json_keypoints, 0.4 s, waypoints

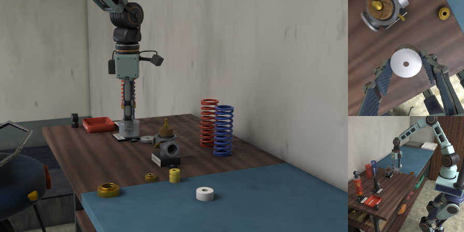R 525 15 129, 1 0 -100, -34 -94 -1, 55. Base. Camera 173 -1177 441, 37 90 -24, 93 -37 1
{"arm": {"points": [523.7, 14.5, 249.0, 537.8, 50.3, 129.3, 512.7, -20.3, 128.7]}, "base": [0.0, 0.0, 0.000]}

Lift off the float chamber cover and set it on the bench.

{"arm": {"points": [507.7, 17.6, 174.2, 520.4, 50.9, 54.5, 497.2, -14.3, 54.0]}}
